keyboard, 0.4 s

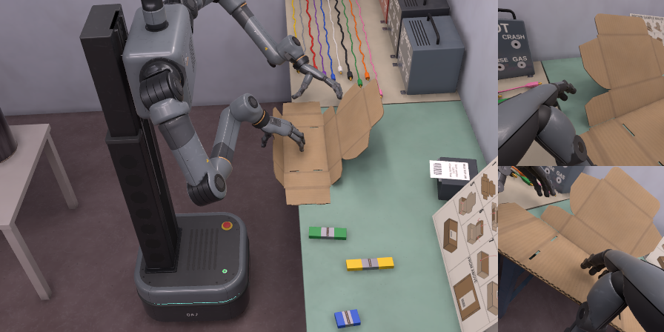R 16 1351 1498, 5 100 6, 100 -4 -2, 96, tips 17 -18 119, 30 111 121, 6 112 122, -18 111 119. L 151 1336 1708, -6 78 -62, -99 4 15, 96, tips 17 36 107, 32 -129 108, 6 -130 109, -20 -130 105. Base. Camera 2181, -5 69 72, 100 7 0

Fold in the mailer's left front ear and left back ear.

R> d3 f23 w4 i1 l1 L> d2 s3 k1 q2 j1
